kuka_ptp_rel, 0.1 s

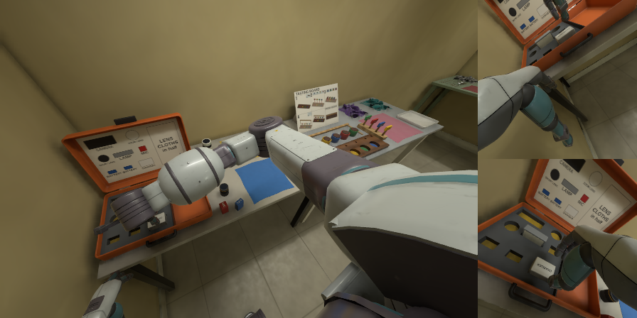R joints 82 22 -97 115 -150 94 -77, 565 84 918, 1 -1 -100, 99 -14 1, 53, tips 21 21 153, 30 94 155, 6 95 155. L joints -17 13 6 136 16 -69 -1, 368 259 803, 0 0 -100, -99 12 0, 119, tips 21 14 152, 30 -130 154, 6 -130 154. Torso joints 542. Base. Head -32 45. Camera 132 -42 1523, 60 -38 -71, -53 -85 0

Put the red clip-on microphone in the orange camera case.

R: PTP_REL {A1 0.14, A2 2.69, A3 -0.32, A4 2.31, A5 -0.27, A6 -0.70, A7 -0.20}
R: GRIP(52.3)
L: PTP_REL {A1 0.00, A2 0.04, A3 0.05, A4 -0.04, A5 0.09, A6 0.03, A7 -0.01}
